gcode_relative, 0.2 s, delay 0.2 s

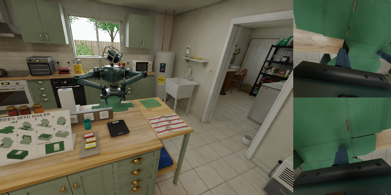R 361 -110 15, 0 13 -99, 2 -99 -13, 0. L 358 81 53, 0 -16 -99, 3 -99 16, 0. Base. Camera 1848 -83 770, -86 30 -42, 30 95 6

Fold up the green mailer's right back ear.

T1 G91 G1 X0.0 Y0.0 Z0.0 A0.0 B0.0 C0.0 S0.9
T2 G91 G1 X0.5 Y-15.4 Z-14.9 A-2.0 B0.1 C0.0 S0.0
